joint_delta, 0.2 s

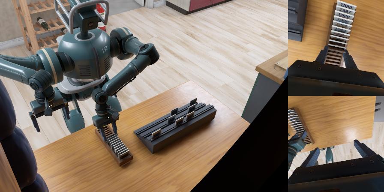R joints -19 127 33 105 -54 89 -148, 394 -326 1005, 0 0 -100, 0 -100 0, 110. L joints 110 -6 -112 90 -90 68 -83, 439 -103 820, 34 0 -94, 1 -100 0, 49. Torso joints 253. Base. Camera 1162 -457 1772, -60 45 -66, 58 82 3

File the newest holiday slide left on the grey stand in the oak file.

L499500499500499499501510 B500500500
